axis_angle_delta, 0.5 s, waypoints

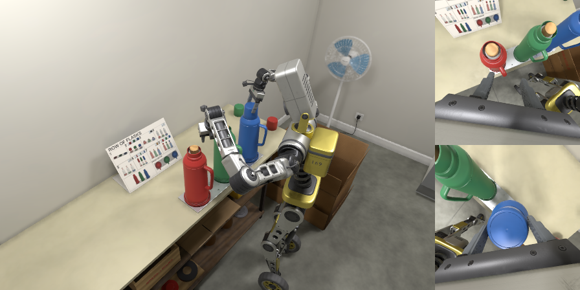R 380 -243 1175, 21 18 -96, 63 -77 0, 82. L 406 244 1279, 26 -32 -91, -77 -64 0, 55. Base. Camera -70 1161 2106, 33 -69 -64, -90 -43 0

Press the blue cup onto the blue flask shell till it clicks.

right position: 0.1 0.1 1.9; gripper: 9.4
left position: 0.0 0.0 0.0
base: 0.0 0.0 0.0
